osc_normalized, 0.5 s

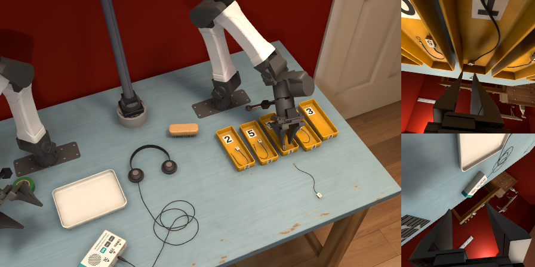R 316 -369 115, 61 55 -57, -23 81 53, 75. L 319 397 42, 66 -10 -75, 14 99 0, 23. Camera 1048 -201 1189, -58 25 -77, 39 92 0

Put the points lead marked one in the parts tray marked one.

[0.000, 0.000, 0.000, 0.000, 0.000, 0.000, -1.00, -0.084, 0.012, 0.501, -0.042, -0.243, 0.009, -1.00]
